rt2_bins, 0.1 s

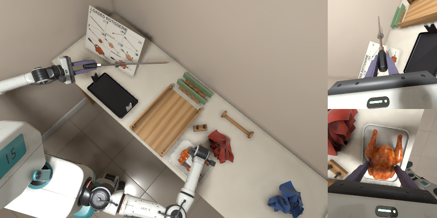R 346 -615 63, 0 0 -100, -90 43 0, 99. L 647 52 297, 69 -60 -41, -64 -23 -73, 27. Base. Camera 169 -391 1286, 33 1 -94, 27 -96 9

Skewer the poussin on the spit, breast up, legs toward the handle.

0 129 129 138 128 127 132 72 128 128 128 128 128 128 255 128 128 128
